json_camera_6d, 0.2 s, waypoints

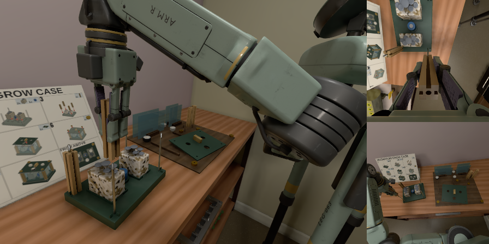R -144 12 339, -11 93 34, 90 23 -36, 22. Base. Camera 395, 11 -93 -34
{"arm": {"position": [-0.144, 0.012, 0.339], "rotation": [0.414, -0.272, 0.869, 0.904, 0.234, -0.358], "gripper": 0.022}, "base": [0.000, 0.000, 0.000]}

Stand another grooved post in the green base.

{"arm": {"position": [-0.146, 0.026, 0.345], "rotation": [0.409, -0.271, 0.871, 0.906, 0.235, -0.352], "gripper": 0.011}, "base": [0.000, 0.000, 0.000]}
